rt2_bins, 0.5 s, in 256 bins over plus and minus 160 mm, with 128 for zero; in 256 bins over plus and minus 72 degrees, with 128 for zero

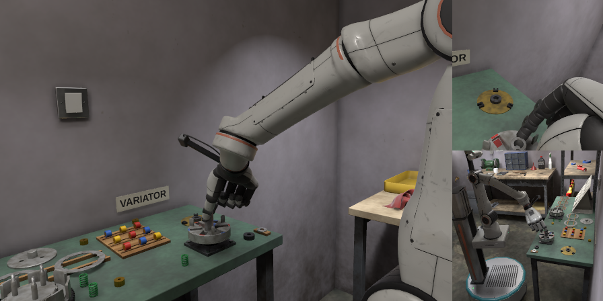R 535 -229 91, 40 1 -92, 23 -97 10, 3, tips 32 53 178, 31 93 179, 9 62 105, -14 56 94, -30 54 88. Camera 66 444 370, 53 -84 -14, -85 -53 -3

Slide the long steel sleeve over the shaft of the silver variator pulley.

0 128 128 112 128 128 128 255 128 128 128 128 128 128 128 128 128 128 128 128 128 128 128
